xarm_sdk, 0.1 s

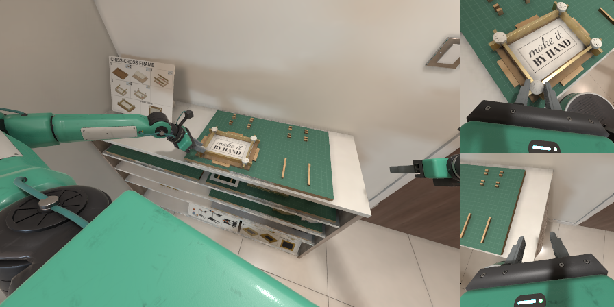R 655 -285 965, 50 29 -82, 51 -86 0, 52. L 505 396 861, 50 -35 -79, -58 -81 0, 29. Base. Camera 123 39 1377, 59 33 -74, 48 -88 0
right.set_servo_cartesian([654.7, -284.8, 965.0, 179.9, -35.1, 30.7])
right.set_gripper_position(400)
left.set_servo_cartesian([505.0, 396.1, 861.2, -179.7, -37.8, -35.8])
left.set_gripper_position(221)
base.move(0.0, 0.0, 0.0)

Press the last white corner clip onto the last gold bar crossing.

right.set_servo_cartesian([654.5, -285.1, 965.0, 180.0, -35.1, 30.7])
left.set_servo_cartesian([504.8, 395.8, 856.4, -179.7, -37.8, -35.8])
left.set_gripper_position(152)
base.move(0.1, 0.0, 0.0)
